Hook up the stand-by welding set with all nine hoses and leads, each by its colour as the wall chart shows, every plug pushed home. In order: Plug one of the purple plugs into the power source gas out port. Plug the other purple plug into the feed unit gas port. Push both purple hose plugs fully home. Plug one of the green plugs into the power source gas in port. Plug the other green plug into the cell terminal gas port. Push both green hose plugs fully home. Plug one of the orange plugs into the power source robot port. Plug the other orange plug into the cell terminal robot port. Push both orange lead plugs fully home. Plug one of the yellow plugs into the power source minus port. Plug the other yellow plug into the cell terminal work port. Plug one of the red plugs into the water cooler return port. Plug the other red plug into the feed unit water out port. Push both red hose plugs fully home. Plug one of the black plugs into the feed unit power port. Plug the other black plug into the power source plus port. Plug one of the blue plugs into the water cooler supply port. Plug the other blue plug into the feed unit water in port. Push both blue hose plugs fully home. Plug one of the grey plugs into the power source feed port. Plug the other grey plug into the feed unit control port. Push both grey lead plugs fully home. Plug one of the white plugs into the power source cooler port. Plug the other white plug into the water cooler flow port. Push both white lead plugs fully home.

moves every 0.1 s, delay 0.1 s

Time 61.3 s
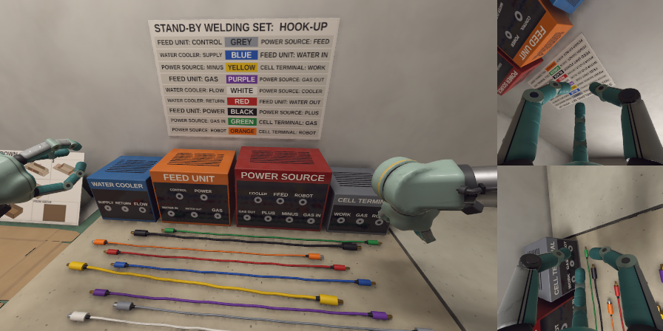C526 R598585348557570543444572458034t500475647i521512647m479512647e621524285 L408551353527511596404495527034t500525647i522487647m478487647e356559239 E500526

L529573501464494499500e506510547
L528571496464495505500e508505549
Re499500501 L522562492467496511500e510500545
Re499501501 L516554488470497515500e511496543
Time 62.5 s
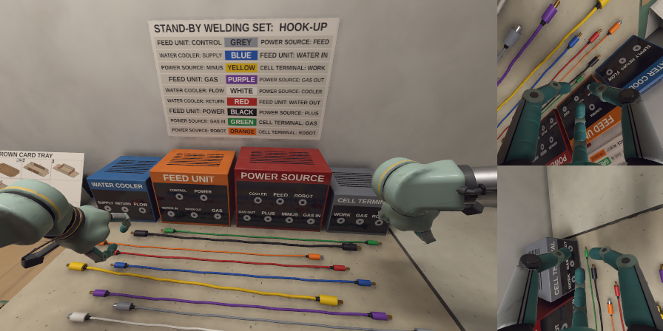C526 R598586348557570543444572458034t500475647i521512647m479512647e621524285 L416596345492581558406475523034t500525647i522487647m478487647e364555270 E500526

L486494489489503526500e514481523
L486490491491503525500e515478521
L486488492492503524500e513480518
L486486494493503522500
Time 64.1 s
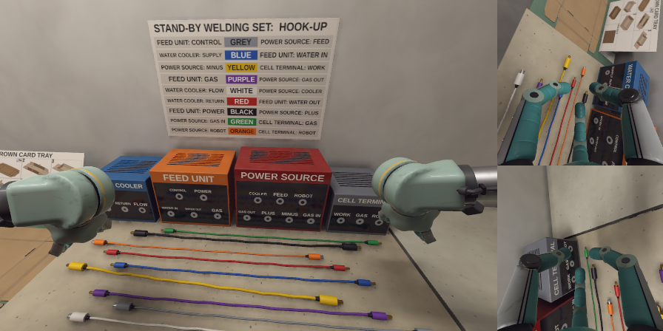C526 R598586348557570543444572458034t500475647i521512647m479512647e621524285 L403586340443570542444429542034t500525647i522487647m478487647e374538283 E500526

hold
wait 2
E500509
E500531
E500558
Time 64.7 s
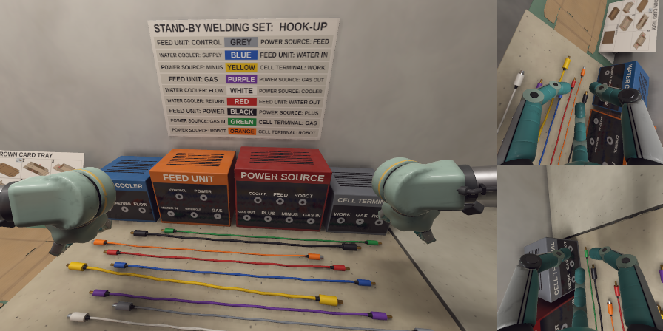C527 R598586348557570543444572458034t500475647i521512647m479512647e621524285 L403586340442570542444428542034t500525647i522487647m478487647e375538283 E500527

E500573
E500566
hold
hold
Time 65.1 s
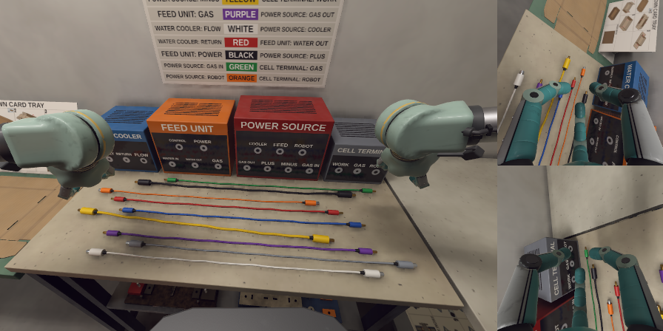C542 R598580350557570543444572458034t500475647i521512647m479512647e621518287 L403580342442570542444428542034t500525647i522487647m478487647e375532285 E500542

hold
hold
hold
hold
hold
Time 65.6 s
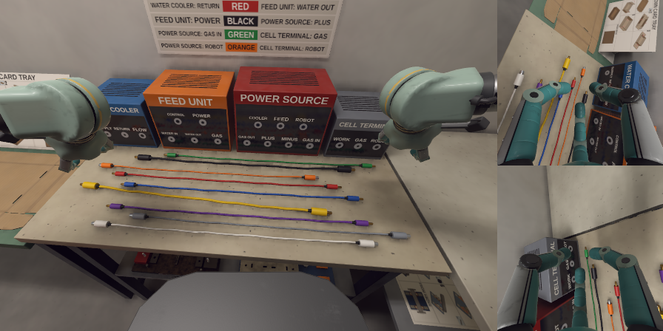C545 R598579350557570543444572458034t500475647i521512647m479512647e621518287 L403579342442570542444428542034t500525647i522487647m478487647e375531286 E500545

B500499496
B500496484
B500493470
B500492466
B500495476
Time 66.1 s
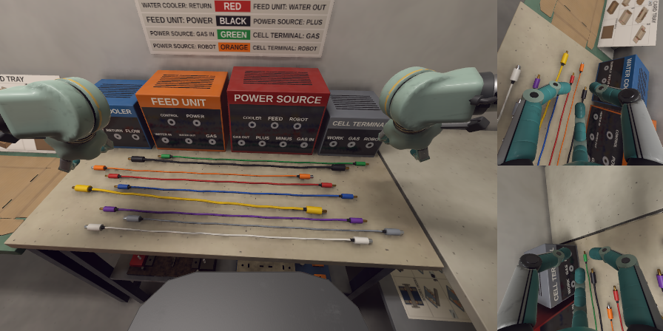C545 R598579350558570543445572458034t500475647i521512647m479512647e622517287 L403580342442570542444428542034t500525647i522487647m478487647e376531286 E500545

L501498498
hold
hold
hold
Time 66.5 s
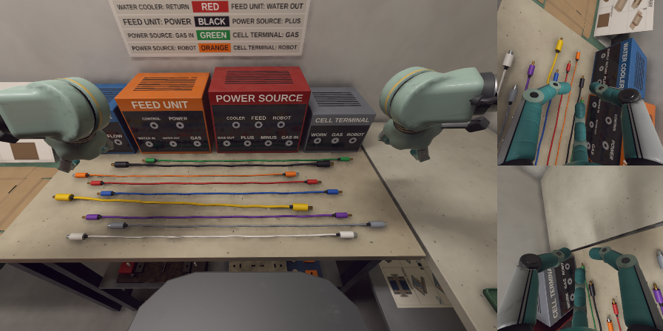C545 R598579350557570543444571458034t500475647i521512647m479512647e620517287 L403579342442569542445428542034t500525647i522487647m478487647e374531285 E500545

hold
hold
R495501494500503501500t500501500i499499500m501499500e494500507 L501500495500497500500t500499500i499501500m501501500
R486503488500506501500t500505498i493496497m507496497e488498513 L499503491500494499500t500494498i494504497m507504497
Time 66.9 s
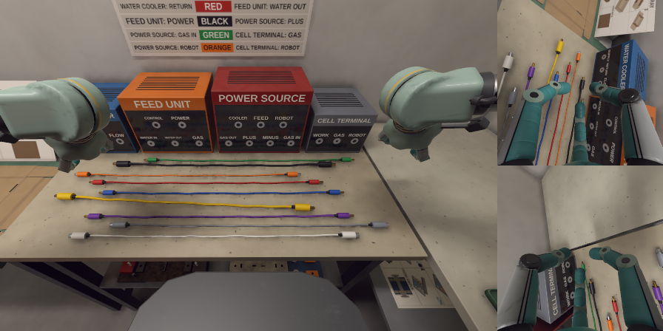C545 R598579350557570543444572458034t500475647i521512647m479512647e621517287 L403579342442570542444428542034t500525647i522487647m478487647e375531285 E500545

R475507481500510501500t500502500i498499500m502499500e477491520 L498508486500490499500t500498500i498501500m502501500
R468512476499513502500t500506498i493496497m507496497 L497513483500487498500t500494498i493504497m507504497
R464519472499516502500t500499501i502501501m498501501 L497520480499484497500t500501501i502499501m498499501
R462527469499519503500t500499501 L497527478499481497500i502499501
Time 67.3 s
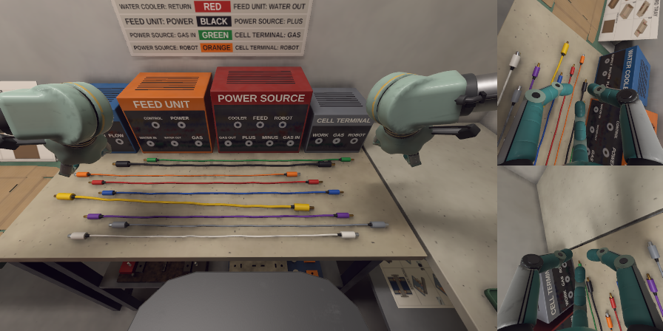C545 R593581346560571538440571463025t500478646i518510646m482510646e616515292 L402581339440570538440429537026t500521646i518490646m482490646e376529286 E500545

R462536467499521503500e450496538 L498536476499479497500i503498502
R464543467499521504500e454510539 L498544476499479497500
R466549468499521504500e458520539 L498549477499479497500
R467551471499520504500e456526538 L498551479499480497500
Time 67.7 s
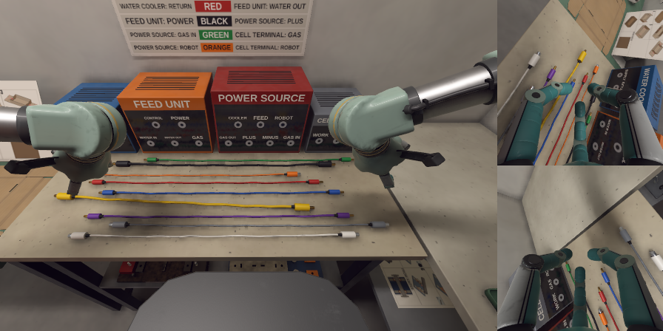C545 R581591336564573525432569475028t500477647i519511646m481511646e601512302 L402591332436573524432431525028t500522647i519489647m481489646e379528289 E500545

R469551475498520503500e458528535 L498550482499481497500
R470548479499518503500e462531531 L498547485499482497500
R474543485499516503500e469530525 L498540489500484497500
R478536490499513503500 L499533493500487498500
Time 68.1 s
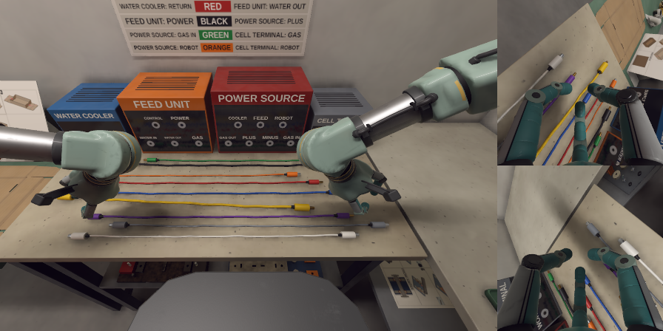C545 R572607328566575510426566489029t500477647i519511646m481511646e588519313 L401607326434575510426434511029t500522647i520488647m481489646e381535294 E500545

R485527494499510502500 L499523496500491498500
R490519497 L500515497500494499500
R494511498500504501500 L501508498
hold
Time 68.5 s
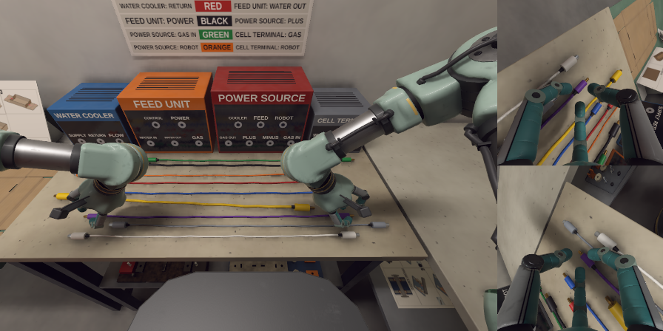C545 R566616325565576502424565498029t500477647i519511646m481511646e581526318 L400616324435576502424435502029t500522647i520488647m481489646e382540296 E500545

hold
hold
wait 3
R502499499 L501498499
hold
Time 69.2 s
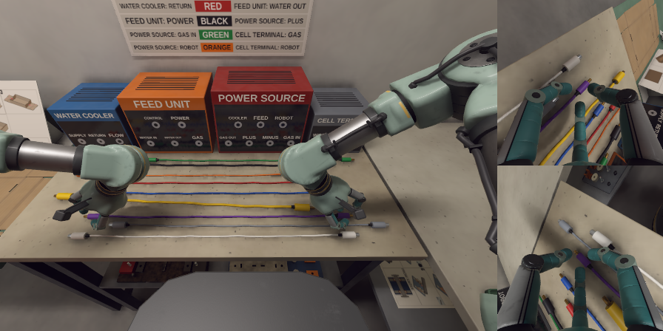C545 R565618325564576501424564499029t500477647i519511646m481511646e580527318 L400618324435576501424435501029t500522647i520488647m481489646e382541297 E500545

hold
hold
hold
R502502502t500502499i498499499m502499499 L497501502500499500500t500498499i498501499m501501500
R503505506t500505498i494497498m506497498 L492505506t500495498i494504497m505503498
